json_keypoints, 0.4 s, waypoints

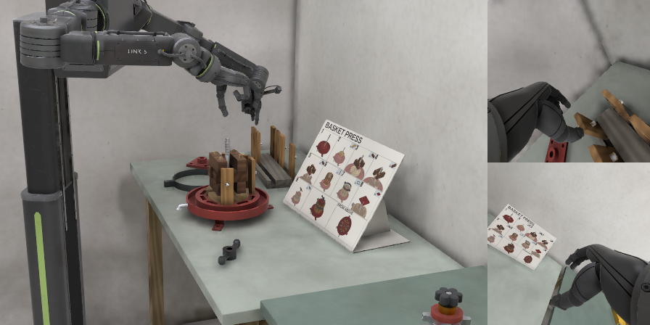R 492 -329 450, 20 19 -96, 89 38 26, 59, tips 12 4 105, 20 75 105, 6 75 106, -9 34 55, -18 33 50. L 442 630 172, 0 1 -100, 32 -95 -1, 27, tips 13 -12 104, 13 -66 105, 5 -36 62, -8 -34 56, -18 -33 50. Base. Camera 674 -1974 847, -10 95 -31, 99 11 1
{"right": {"points": [467.7, -351.3, 565.6, 456.9, -344.0, 440.1, 526.6, -313.9, 460.4], "thumb": [12.5, 3.8, 104.7], "index": [20.5, 75.1, 105.4], "middle": [5.7, 74.8, 105.6], "ring": [-8.6, 34.3, 55.3], "little": [-17.6, 33.1, 50.0]}, "left": {"points": [441.7, 628.6, 291.8, 449.9, 607.4, 171.7, 434.7, 651.7, 172.0], "thumb": [13.1, -11.7, 104.5], "index": [12.6, -66.1, 105.2], "middle": [5.5, -36.3, 62.0], "ring": [-8.3, -33.7, 55.6], "little": [-18.0, -32.5, 50.0]}, "base": [0.0, 0.0, 0.000]}

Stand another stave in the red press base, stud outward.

{"right": {"points": [467.6, -351.5, 565.6, 456.8, -344.1, 440.0, 526.6, -313.9, 460.5], "thumb": [12.3, 3.9, 104.7], "index": [20.4, 75.0, 105.4], "middle": [5.7, 75.0, 105.6], "ring": [-8.6, 34.3, 54.7], "little": [-18.1, 33.2, 49.5]}, "left": {"points": [439.8, 627.1, 260.4, 447.6, 603.2, 140.4, 430.9, 650.5, 140.4], "thumb": [13.1, -9.7, 104.5], "index": [12.6, -69.0, 105.2], "middle": [5.5, -36.3, 62.2], "little": [-17.6, -32.5, 49.6]}, "base": [0.1, 0.1, 0.000]}
